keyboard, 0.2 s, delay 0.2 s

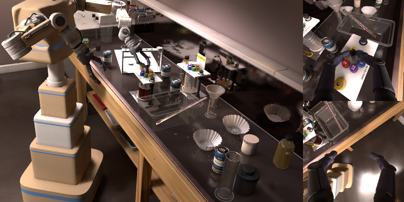R -189 692 1400, 56 82 8, -12 18 -97, 84, tips 0 -51 146, 0 50 146. L 26 825 1836, 62 64 -46, -60 0 -80, 11, tips 0 13 146, 0 -15 146. Base. Camera 1059, 3 50 86, 100 -7 0

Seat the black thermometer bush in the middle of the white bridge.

L> a1 f7 x11
